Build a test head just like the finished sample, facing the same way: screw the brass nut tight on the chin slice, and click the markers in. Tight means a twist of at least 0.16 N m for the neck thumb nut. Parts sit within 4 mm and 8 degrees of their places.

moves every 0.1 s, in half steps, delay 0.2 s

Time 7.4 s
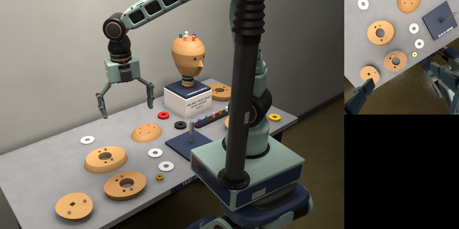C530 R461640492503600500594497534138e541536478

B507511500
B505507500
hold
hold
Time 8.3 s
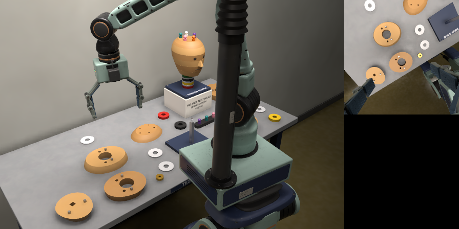C530 R453640493503600500594497534138e532536479

R524542581500504500500
R528550596500506500495
R529556603500506500500
R532556606501504501486
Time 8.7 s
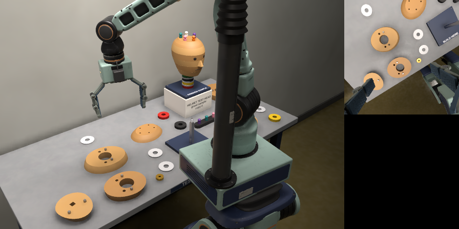C530 R456645503503600500594497533138e531536482

R532556606501504501500
R530554605501506501485
R529556606501506501500
R530556608503506503486
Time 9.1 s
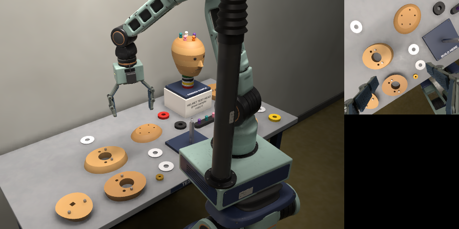C530 R463657526503600499596497529122e525539491

R532556606503504503500
R532556606501504501485
R530556605501506501500
R529556606503506503485
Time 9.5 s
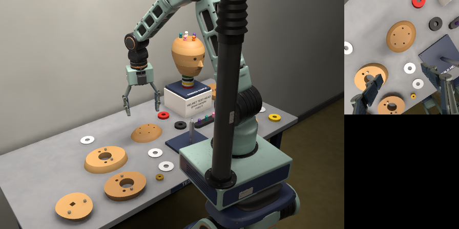C530 R470670550502600499597499526103e520544504

R529554606503506503500
R529554606501506501491
R530556608501504501500
R529556606503504500500
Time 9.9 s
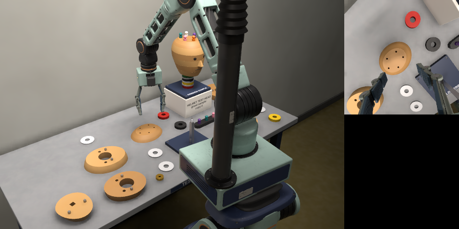C530 R477682573501600499598500522082e517554521

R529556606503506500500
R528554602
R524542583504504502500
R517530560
